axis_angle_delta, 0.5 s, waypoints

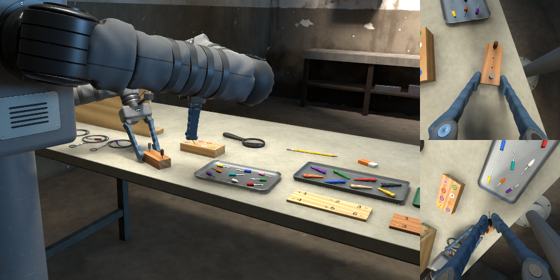R 558 26 917, 7 19 -98, -58 -79 -20, 8. L 522 192 825, -7 -57 -82, -99 13 0, 44. Camera -262 -852 1275, 68 67 -30, 70 -71 2

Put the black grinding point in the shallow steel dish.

right position: 3.7 -12.5 -2.7; rotation: -0.45 -0.65 0.61 39.7; gripper: 0.5
left position: 0.0 0.0 -0.1; rotation: 0.24 -0.85 0.48 0.1; gripper: 3.6
